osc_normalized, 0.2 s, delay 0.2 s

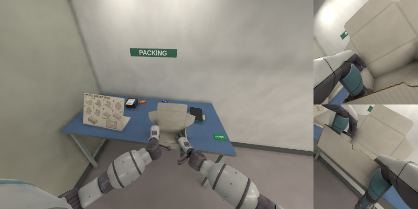R 653 -13 790, 37 16 -91, 83 37 41, 119, tips 21 -14 151, 30 127 154, 6 131 155. L 673 197 861, 55 19 -81, -76 -28 -58, 80, tips 20 -11 153, 30 -114 154, 6 -109 154. Base. Head 17 36. Camera 125 24 1551, 78 23 -58, 29 -96 0

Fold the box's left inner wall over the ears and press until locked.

[0.000, 0.000, 0.000, 0.000, 0.000, 0.000, -0.81, 0.000, 0.000, 0.000, 0.000, 0.000, 0.000, 0.000, 0.000, 0.000, 0.000, -0.004, 0.002, 0.000, 0.000, 0.000, -0.39, 0.001, 0.013, 0.001, 0.000, 0.008, 0.000, 0.000, 0.000, 0.000, 0.000, 0.000, 0.000, 0.000, 0.000]
